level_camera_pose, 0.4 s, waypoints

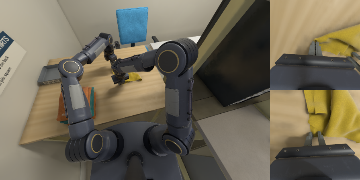R -109 570 418, -11 97 21, 89 0 45, 19. L -190 548 592, 0 100 0, 68 0 -74, 2. Base. Head -5 58. Camera 586, 0 85 53, 100 0 0
R473643354489597521589500545019 L453637398500600500568500426002 B500500500 E500500

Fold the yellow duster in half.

R474643355489597521589500545006 L452637398500600500568500426000
